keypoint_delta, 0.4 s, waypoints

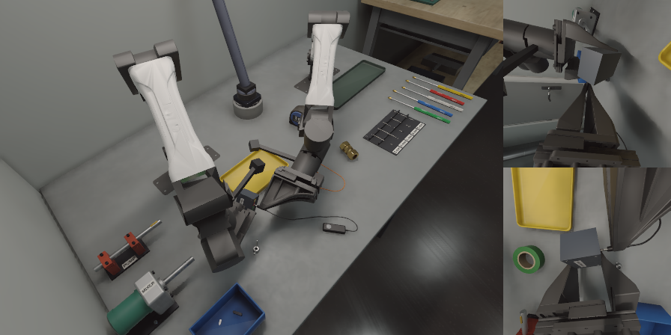R -58 572 341, 15 94 30, 87 2 -50, 39. L -10 540 342, -50 29 -81, 13 96 26, 5. Camera 626, -5 77 64, 100 7 0

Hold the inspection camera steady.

R500500500508500495490500505 L497501502498494499499502502
